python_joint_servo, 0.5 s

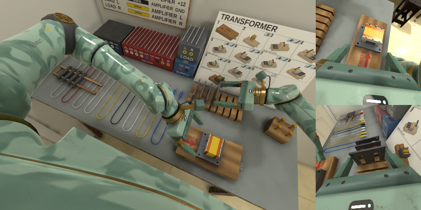R joints 59 25 -68 55 -69 69 -114, 553 -55 77, -1 91 -43, 100 1 0, 96. L joints 82 33 -115 120 60 -30 -155, 331 -22 85, 0 -69 -72, -100 -7 6, 110. Torso joints 336. Base. Head 25 60. Camera 128 28 576, 46 22 -86, 43 -90 0
right.servo_j([1.027, 0.432, -1.196, 0.956, -1.208, 1.203, -1.985])
right.gripper.move(0.096)
left.servo_j([1.423, 0.571, -2.000, 2.086, 1.043, -0.527, -2.714])
left.gripper.move(0.110)
torso.move(0.336)
base.move(0.000, 0.000, 0.000)
head.move(0.442, 1.039)

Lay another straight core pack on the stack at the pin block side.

right.servo_j([1.256, 0.620, -1.433, 1.539, -1.558, 1.006, -1.214])
right.gripper.move(0.085)
left.servo_j([1.604, 0.888, -2.098, 2.196, 1.478, -0.612, -2.593])
head.move(0.444, 1.037)
